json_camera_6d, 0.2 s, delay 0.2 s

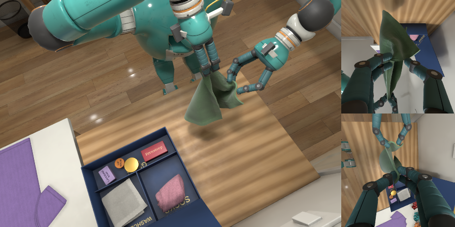R 88 -112 503, 36 58 73, 29 68 -68, 0, tips 0 -9 147, 12 6 147, -12 7 148. L 191 -85 598, -63 62 47, 43 78 -45, 25, tips 0 22 146, 12 -20 147, -12 -20 146. Base. Camera 852, -9 -38 -92
{"right": {"position": [0.088, -0.112, 0.503], "rotation": [0.885, -0.460, -0.076, 0.294, 0.677, -0.675], "gripper": 0.000, "thumb": [0.000, -0.009, 0.147], "index": [0.012, 0.006, 0.147], "middle": [-0.012, 0.007, 0.148]}, "left": {"position": [0.191, -0.085, 0.598], "rotation": [0.647, 0.080, 0.758, 0.431, 0.781, -0.451], "gripper": 0.025, "thumb": [0.000, 0.022, 0.146], "index": [0.012, -0.020, 0.147], "middle": [-0.012, -0.020, 0.146]}, "base": [0.000, 0.000, 0.000]}

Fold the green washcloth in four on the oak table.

{"right": {"position": [0.088, -0.112, 0.503], "rotation": [0.885, -0.460, -0.076, 0.294, 0.677, -0.675], "gripper": 0.000, "thumb": [0.000, 0.005, 0.140], "index": [0.012, -0.003, 0.143], "middle": [-0.012, -0.006, 0.143]}, "left": {"position": [0.190, -0.086, 0.598], "rotation": [0.647, 0.081, 0.758, 0.431, 0.781, -0.452], "gripper": 0.038, "thumb": [0.000, 0.027, 0.146], "index": [0.012, -0.027, 0.146], "middle": [-0.012, -0.028, 0.147]}, "base": [0.000, 0.000, 0.000]}
